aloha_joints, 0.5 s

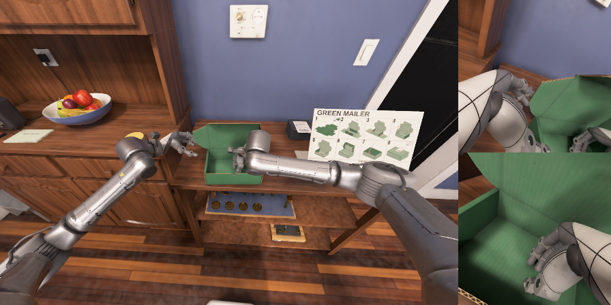R joints 63 35 -71 106 43 -71 83, 659 9 822, -16 18 -97, 98 13 -14, 20, tips 15 32 134, 25 70 135, 6 67 134, -11 67 131. L joints 21 45 -20 122 43 -50 82, 669 186 937, 20 -83 -52, -97 -23 0, 76, tips 11 -5 134, 25 -98 135, 6 -98 135, -11 -97 131. Torso joints 657. Base. Camera 161 8 1365, 75 5 -66, 7 -100 0
[0.366, 0.783, -0.343, 2.124, 0.747, -0.870, 1.435, 0.74, 0.011, -0.005, 0.134, 0.025, -0.098, 0.135, 0.006, -0.098, 0.135, -0.011, -0.097, 0.131, 1.095, 0.619, -1.238, 1.847, 0.743, -1.244, 1.441, 0.19, 0.015, 0.032, 0.134, 0.025, 0.070, 0.135, 0.006, 0.067, 0.134, -0.011, 0.067, 0.131, 0.657, 0.000, 0.000, 0.000]

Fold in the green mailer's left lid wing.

[0.282, 0.556, -0.369, 2.221, 0.410, -0.957, 1.584, 0.71, 0.012, -0.005, 0.134, 0.025, -0.094, 0.136, 0.006, -0.096, 0.136, -0.011, -0.097, 0.131, 1.075, 0.614, -1.244, 1.825, 0.755, -1.222, 1.433, 0.28, 0.015, 0.032, 0.134, 0.025, 0.069, 0.135, 0.007, 0.083, 0.141, -0.013, 0.083, 0.135, 0.656, 0.000, 0.000, 0.000]
